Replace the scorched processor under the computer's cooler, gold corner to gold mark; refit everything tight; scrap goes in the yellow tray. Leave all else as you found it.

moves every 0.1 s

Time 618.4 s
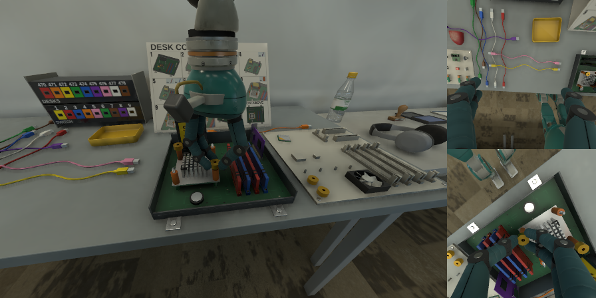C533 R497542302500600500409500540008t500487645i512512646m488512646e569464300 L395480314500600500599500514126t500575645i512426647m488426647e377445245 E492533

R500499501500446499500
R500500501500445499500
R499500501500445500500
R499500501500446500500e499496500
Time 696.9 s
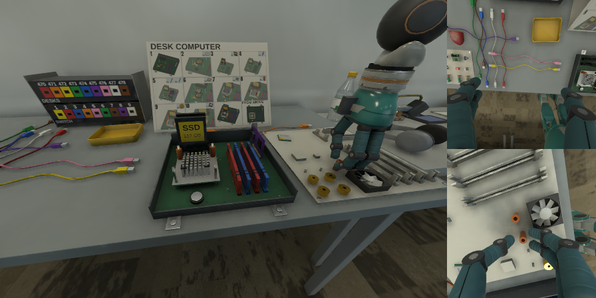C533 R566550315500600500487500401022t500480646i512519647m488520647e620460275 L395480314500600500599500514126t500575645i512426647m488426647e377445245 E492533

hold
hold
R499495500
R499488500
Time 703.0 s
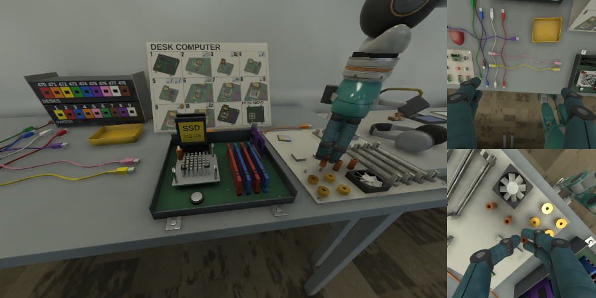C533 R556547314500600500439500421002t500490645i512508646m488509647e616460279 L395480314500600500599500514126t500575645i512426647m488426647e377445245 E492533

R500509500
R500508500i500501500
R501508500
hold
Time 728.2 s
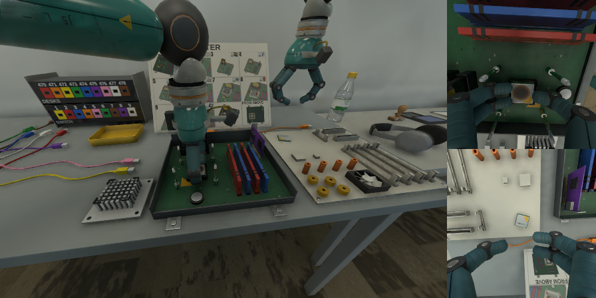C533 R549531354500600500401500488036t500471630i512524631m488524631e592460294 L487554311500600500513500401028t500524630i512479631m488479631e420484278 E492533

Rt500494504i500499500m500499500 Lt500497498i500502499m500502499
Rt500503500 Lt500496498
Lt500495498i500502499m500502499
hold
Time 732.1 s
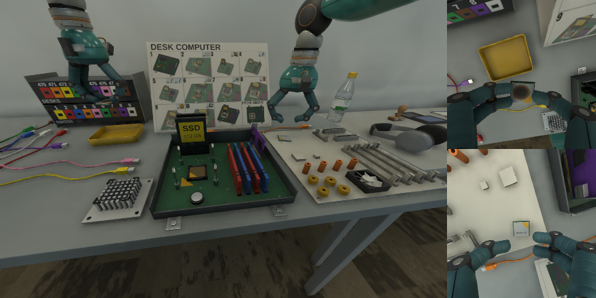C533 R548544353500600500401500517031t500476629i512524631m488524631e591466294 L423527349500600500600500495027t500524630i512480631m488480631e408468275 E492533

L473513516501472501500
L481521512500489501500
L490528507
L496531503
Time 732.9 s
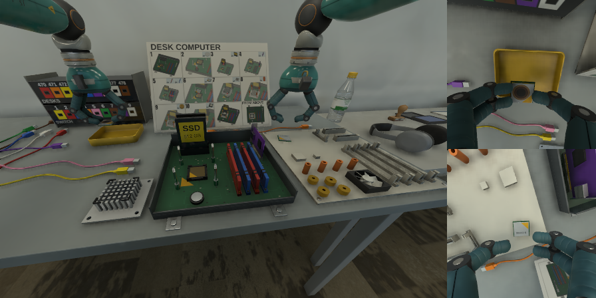C533 R548544353500600500401500517031t500476629i512524631m488524631e591466295 L415544354500600500598500520027t500524630i512480631m488480631e423476280 E492533

hold
hold
L503504503
L504507503
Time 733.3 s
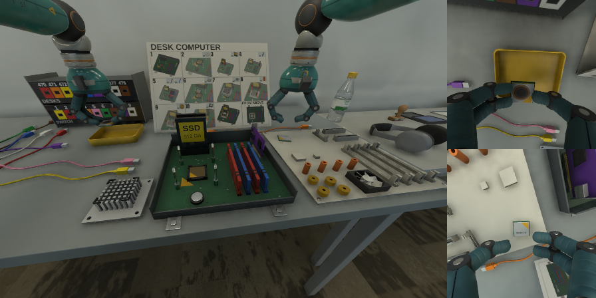C533 R548544353500600500401500517031t500476629i512524631m488524631e591466295 L414545354500600500598500520027t500524630i512480631m488480631e426476281 E492533

L504504501500500500500
hold
hold
hold
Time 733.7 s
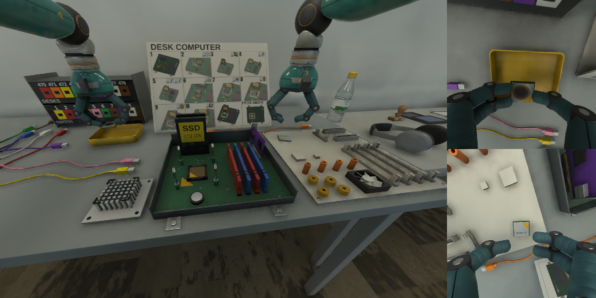C533 R548544353500600500401500517031t500476629i512524631m488524631e591466295 L416546355500600500598500520027t500524630i512480631m488480631e429477282 E492533

L501504504503500501500e476503494
L503507505506499501500e460505488
L502510503507499501500
L502510503505500500500
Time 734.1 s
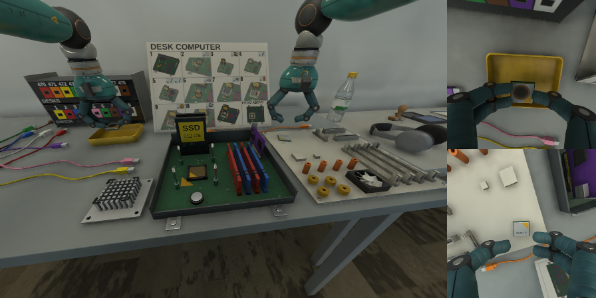C533 R548544352500600499401500517031t500476629i512524631m488524631e591466294 L416548356498600506598500521027t500524630i512480631m488480631e417478278 E492533

L502514501
L502515501
L500515500
L499513500
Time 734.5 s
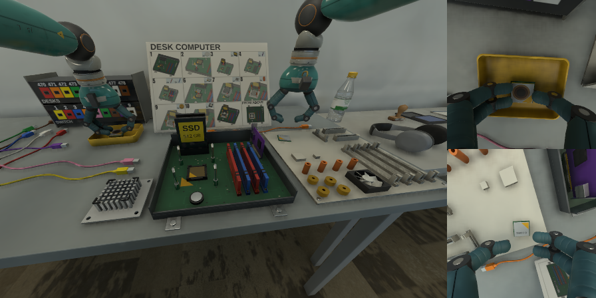C533 R548544352500600499401500517031t500476629i512524631m488524631e591466294 L417554357498600508598500521027t500524630i512480631m488480631e419482278 E492533

L500510500
hold
L500502500
hold
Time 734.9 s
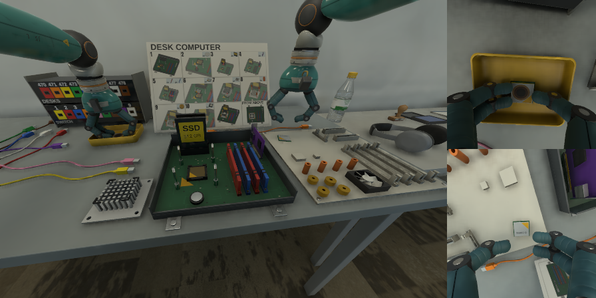C533 R548544353500600500401500517031t500476629i512524631m488524631e591466295 L417557357499600508598500520027t500524630i512479631m488479631e421483279 E492533

hold
R500507500500501500500 Lt500494497i500505498m500505498
R500514500 Lt500499500i500501500m500501500
R500521500 Lt500501500i500499500m500499500
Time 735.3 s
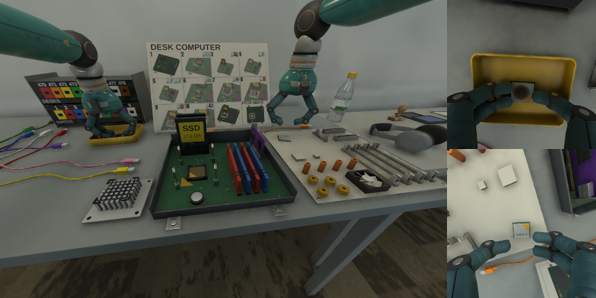C533 R548547352500600499402500518031t500476629i512524631m488524631e590468295 L417557357499600508598500520027t500524630i512480631m488479631e421483279 E492533

R500523501 Lt500503500i500496500m500497500
R500520500 Lt500504500m500496500
R500515500 L500499500t500502500
R500511500 L500495500i500497500
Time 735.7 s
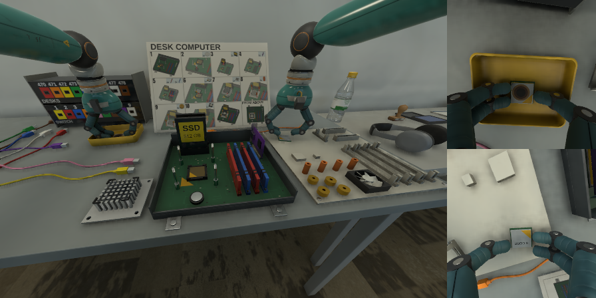C533 R548556352500600499402500518031t500476629i512524631m488524631e589473295 L417557357498600508598500521033t500527630i512477631m488476631e421483279 E492533

R500509500 L500491500i500499500
R500505500 L500488500t500499500
L500485500
L500479499
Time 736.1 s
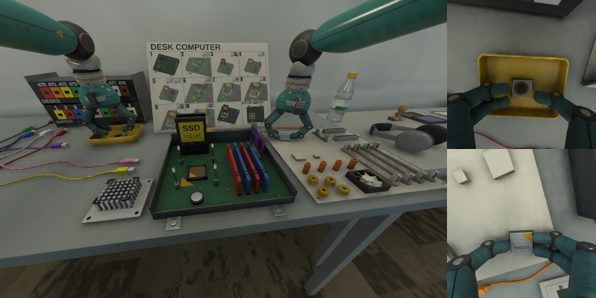C533 R549558352500600500402500518031t500476629i512524631m488524631e589474295 L417553357498600508598500521034t500526630i512476631m488475631e418480278 E492533

L501473498
L501469496
L501467494
L501465492
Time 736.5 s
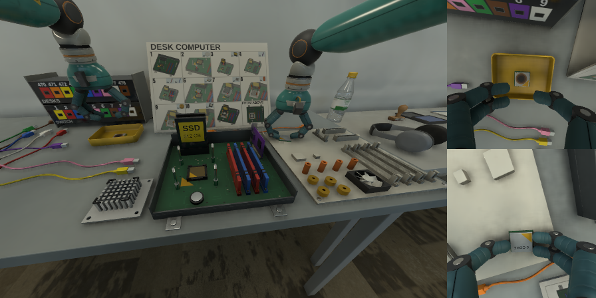C533 R548558352500600500402500518031t500476629i512524631m488524631e589474295 L417539355498600509598500520033t500526630i512476631m488475631e410474276 E492533

L501467490
L501474492
L501483495
L501492498
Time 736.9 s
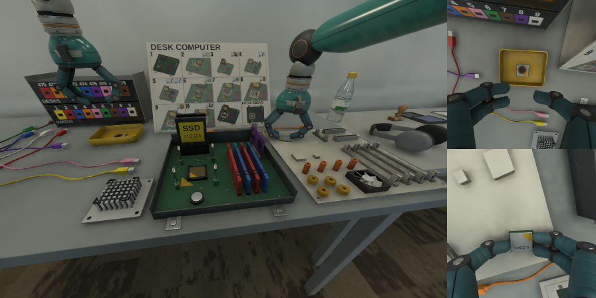C533 R549558352500600500402500518031t500476629i512524631m488524631e589474295 L417529352498600509598500520033t500526630i512476631m488475631e404468273 E492533

hold
hold
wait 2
R500500501
hold
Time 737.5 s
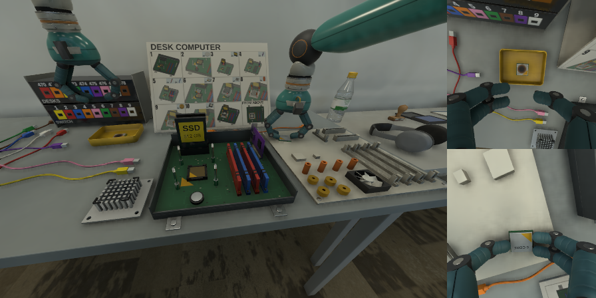C533 R549558353500600500402500518031t500476629i512524631m488524631e588474295 L417527352498600509598500520033t500526630i512476631m488475631e404467273 E492533

Rt500504500i500496500m500496500
Rt500505500i500495500m500495500
Ri500495500m500495500
R500500500t500501499i500499499m500499499
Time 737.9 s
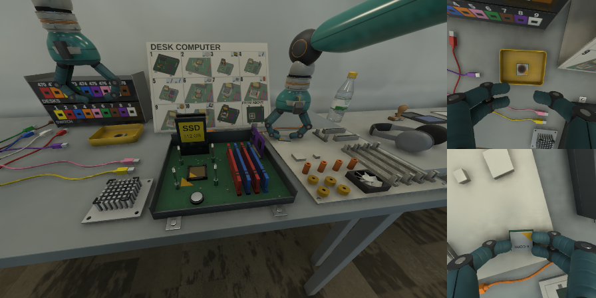C533 R548558353500600500402500518028t500477630i512522631m488522631e588474295 L417527352498600509598500520033t500526630i512476631m488475631e404467273 E492533

Rt500504497i500496498m500496498
Rt500508495i500494496m500494496
Ri500493497m500493497
Rt500510496i500492497m500492497
Rt500510495
hold
R500498500
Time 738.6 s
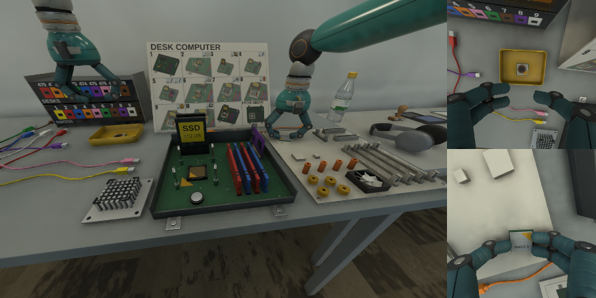C533 R548558353500600500402500518028t500477630i512522631m488522631e588474295 L417527352498600509598500520033t500526630i512476631m488475631e404467273 E492533

R500496500
R500494500
R500493500
R500492500
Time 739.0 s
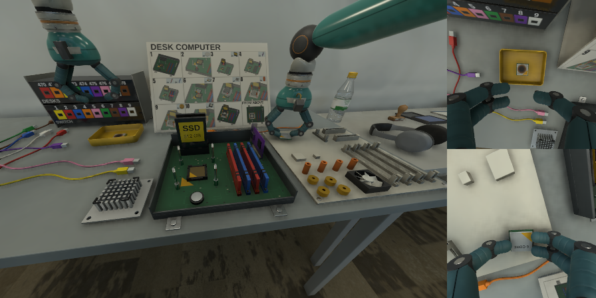C533 R548556353500600500402500517028t500477630i512522631m488522631e589473295 L417527352498600509598500520033t500526630i512476631m488475631e404467273 E492533

R500492500
R500495500
hold
hold
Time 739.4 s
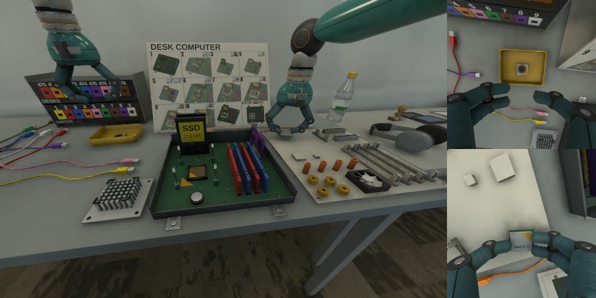C533 R548553353500600500402500518028t500477630i512522631m488522631e589472295 L417527352498600509598500520033t500526630i512476631m488475631e404467273 E492533

R500492500
R500482500
R500471500e506481498
R500465499e506478498
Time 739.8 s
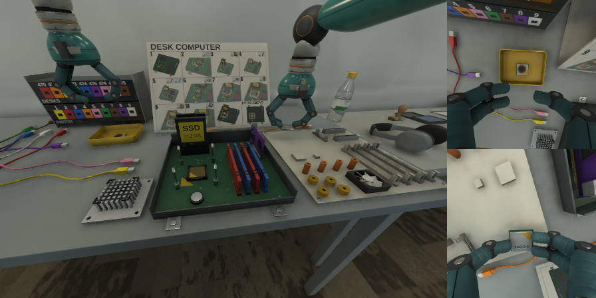C533 R548547353500600500402500518028t500477630i512522631m488522631e591468295 L417527352498600509598500520033t500526630i512476631m488475631e404467273 E492533

R496461495e506477497
R489463489500499500500
R479476478500495500500
R469489467500491500500
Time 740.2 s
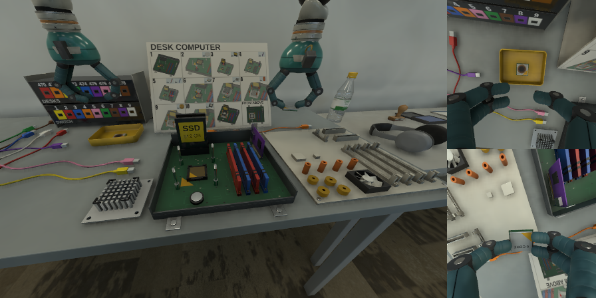C533 R543532348500600500401500514028t500477630i512522631m488522631e593459293 L417527352498600509598500520033t500526630i512476631m488475631e404467273 E492533

R464496462500490500500
R463498461500491500500
R462500460499491500500e489495504
R462500461499491500500e486495505
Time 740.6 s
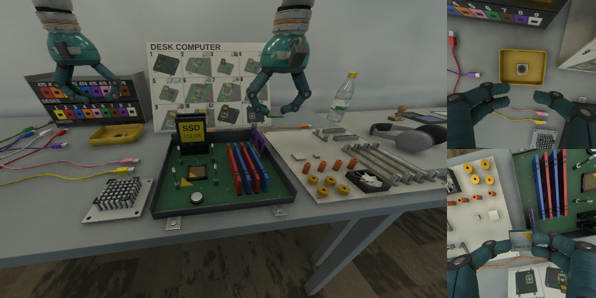C533 R528531331500600500400500500028t500477630i512522631m488522631e591457294 L417527352498600508598500520033t500526630i512476631m488475631e404467273 E492533

R461500463500491500500e482498506
R461501465500491500500e478501508
R460500471499493500500e473500508
R460501478
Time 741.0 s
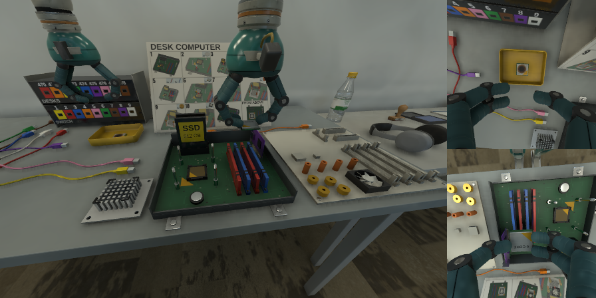C533 R511531316501600500401501488028t500477630i512522631m488522631e581457297 L417528352498600508598500520033t500526630i512476631m488475631e404467274 E492533

R459499485500499501500
R459501489
R460503493
R465506495
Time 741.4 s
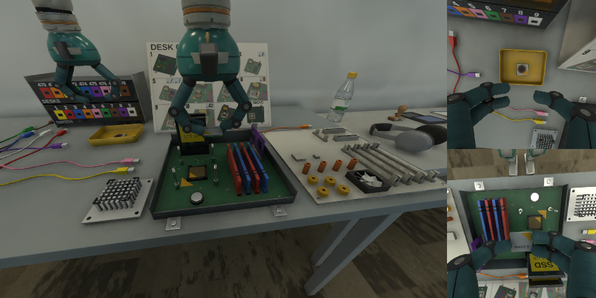C533 R493532311500600500401500487028t500477630i512522631m488522631e566459300 L417527352498600508598500520033t500526630i512476631m488475631e404467273 E492533

R476513497
R487519499e485509501
R495521500
R499517500
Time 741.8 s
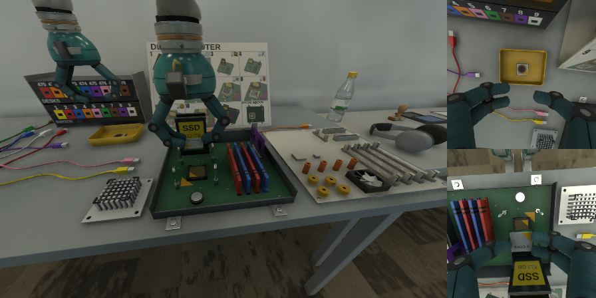C533 R486539310500600500401500487028t500477630i512522631m488522631e558463300 L417527352498600508598500520033t500526630i512476631m488475631e404467273 E492533

R500509500
hold
hold
hold
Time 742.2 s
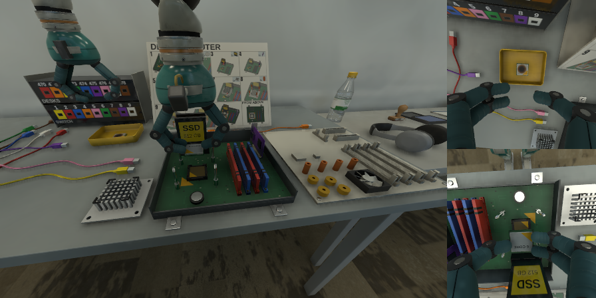C533 R486541310500600500401500487028t500477630i512522631m488522631e558464300 L417527352498600509598500520033t500526630i512476631m488475631e403467273 E492533

R500505500
R500511500500499500500
R500515500
R500517501
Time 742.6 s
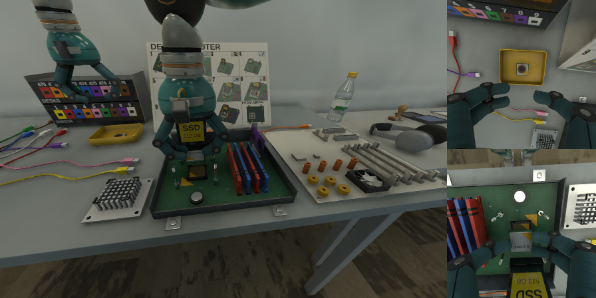C533 R486546310500600500401500486028t500477630i512522631m488522631e558467300 L417527352498600509598500520033t500526630i512476631m488475631e403467273 E492533

R500518501
R500519500
R500515500
R500510500
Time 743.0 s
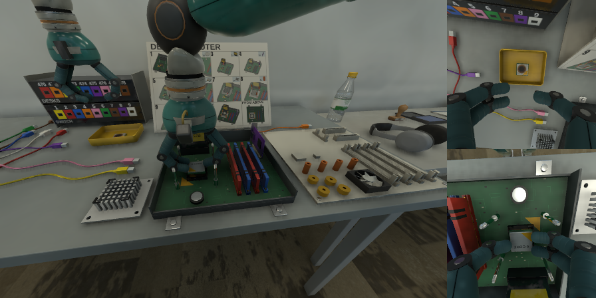C533 R486553310500600500401500486028t500477630i512522631m488522631e557471300 L417527352498600509598500520033t500526630i512476631m488475631e403467273 E492533

R500508500
R500507500
R500504500
hold
hold
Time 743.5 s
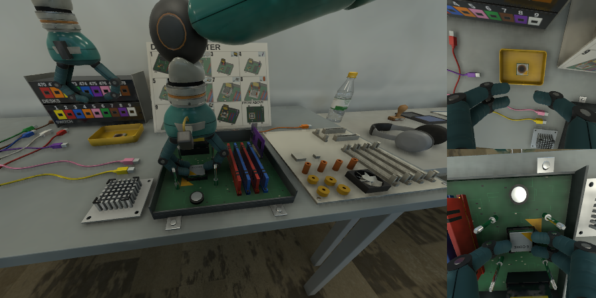C533 R486555310500600500401500486028t500477630i512522631m488522631e557473300 L417527352498600509598500520033t500526630i512476631m488475631e403467274 E492533

Rt500505498i500496499m500496499
Rt500500501i500499500m500499500
Rt500498500i500502500m500502500
Rt500498500i500503500m500503500
hold
R500500500t500499500
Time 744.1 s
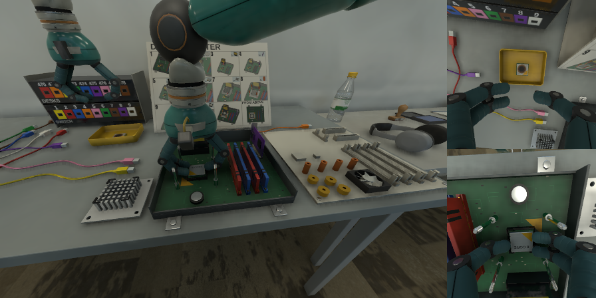C533 R486555310500600500401500486031t500475630i512523630m488523630e557473300 L417527352498600509598500520033t500526630i512476631m488475631e403467273 E492533

R500497500
R500493500
R500488500
R500485500e500488500
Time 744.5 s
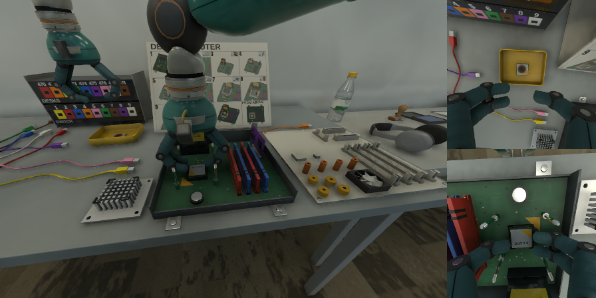C533 R486551310500600500401500486032t500475630i512524631m488524631e557471300 L417527352498600509598500520033t500526630i512476631m488475631e403467273 E492533

R500480500e500484501
R500473500
R500469499
R501466498
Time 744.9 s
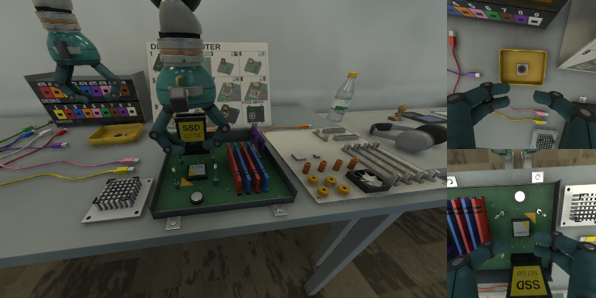C533 R486539310499600500401500486032t500475630i512524631m488524631e558464300 L417527352498600509598500520033t500526630i512476631m488475631e403467273 E492533

R508470490
R514476483
R515484484
R511491489
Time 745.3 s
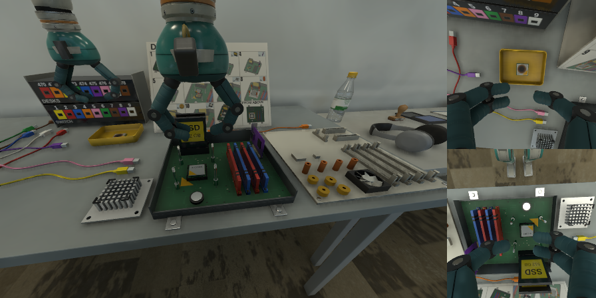C533 R491531305500600500401500486032t500475630i512524631m488524631e564458300 L417527352498600509598500520033t500526630i512476631m488475631e403467273 E492533

R505497494
R501499498
hold
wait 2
Rt500494506i500505506m500505506
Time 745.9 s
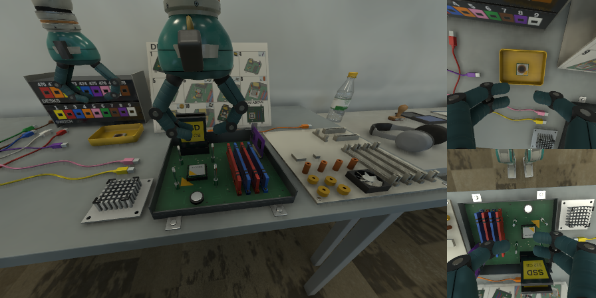C533 R492530303500600500401500486032t500475630i512524631m488524631e566457300 L417527352498600509598500520033t500526630i512476631m488475631e403467273 E492533

Rt500481514i500521515m500521515
Rt500465516i500538516m500538516
Rt500459509i500541508m500541508
Ri500527501m500527501
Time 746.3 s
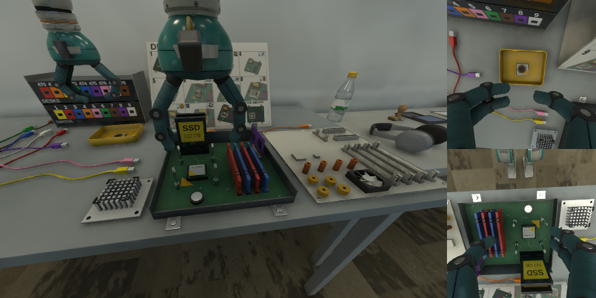C533 R492530303500600500401500486104t500441647i512561648m488561648e566457300 L417527352498600509598500520033t500526630i512476631m488475631e403467273 E492533

Rt500484498i500513498m500513498
hold
Ri500502500m500502500
R499500500t500504500i500495500m500496500
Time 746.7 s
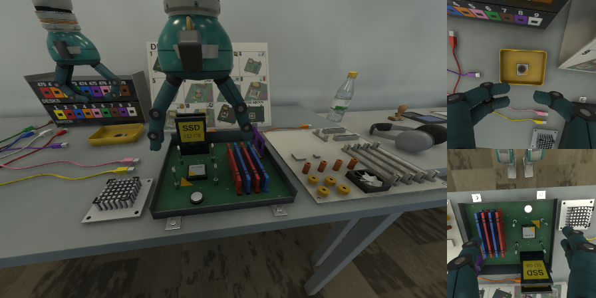C533 R492530303500600500401500486126t500425646i512574646m488574646e566457300 L417527352498600509598500520033t500526630i512476631m488475631e403467273 E492533

R492500498t500512500i500487500m500487500
R483500496t500512500i500488500
R469500494t500510500i500489500m500489500e469499500
R458500492t500507500i500488500m500489500
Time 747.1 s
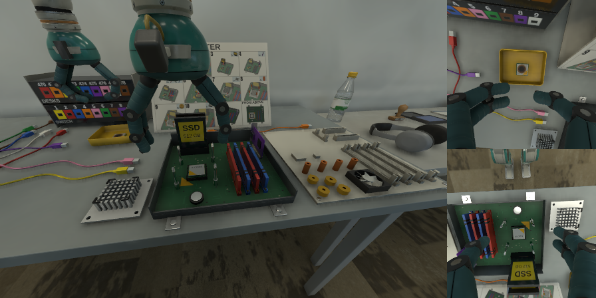C533 R482530301500600500401500486103t500439646i512558647m488559647e558457300 L417527352498600508598500520033t500526630i512476631m488475631e403467273 E492533

R451500490t500505500i500488500m500488500
R448501489500501500500t500505500i500489500m500489500
R449505489t500507499i500488500m500489500
R453512490t500508499i500495500m500495500
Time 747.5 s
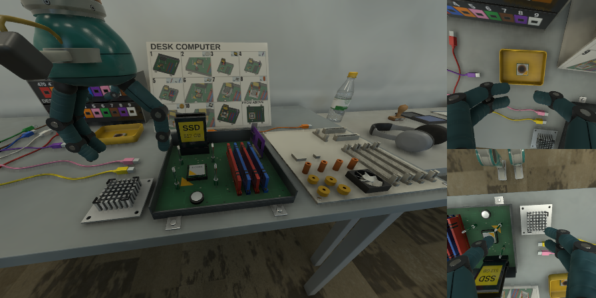C533 R461531297501600500401500487081t500447646i512544647m488545647e537460297 L417527352498600509598500520033t500526630i512476631m488475631e403467273 E492533

R465524493t500509500i500495500m500495500e464514486
R479533496t500509500i500497500m500496500e477517490
R491530499t500498500i500499500m500499500 L500500500
R498521500t500502500i500495500m500496500
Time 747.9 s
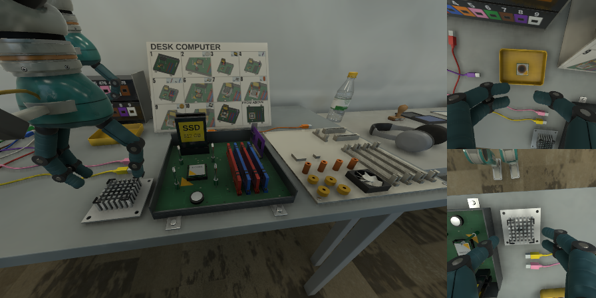C533 R453543295500600500401500487072t500453646i512541647m488542647e525467292 L417527352498600508598500520033t500526630i512476631m488475631e404467273 E492533

R500509501i500499500m500498500
R501503500500500500500t500505500
Rt500505500
Ri500497500m500496500
